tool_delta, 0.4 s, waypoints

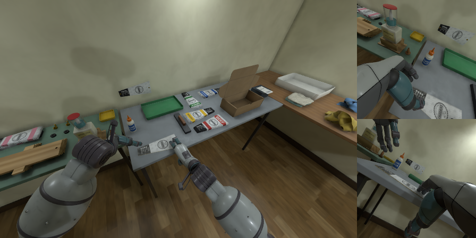R -13 646 380, -26 83 50, -37 -56 74, 117, tips 22 -7 153, 30 129 153, 6 132 154. L -236 518 367, 54 72 43, 82 -33 -46, 62, tips 21 -17 153, 30 -99 155, 6 -100 155. Camera 623, 0 69 72, 100 0 0

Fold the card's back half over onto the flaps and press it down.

R499473490492499500479t500504501i500493502m500497501 L492493484500498500501t500500500i500500500m500500500
